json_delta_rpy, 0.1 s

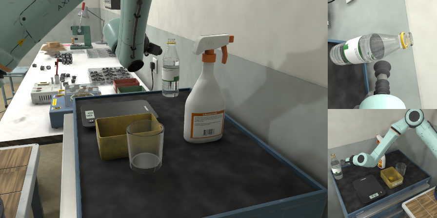R 748 475 177, 76 56 -34, 38 6 92, 40. Camera 473 -431 347, 29 88 -37, 95 -30 1

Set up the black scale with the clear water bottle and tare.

{"arm": {"position": {"x": 8.5, "y": 5.4, "z": -3.0}, "rotation": {"roll": 0.0, "pitch": 0.0, "yaw": 0.5}}}
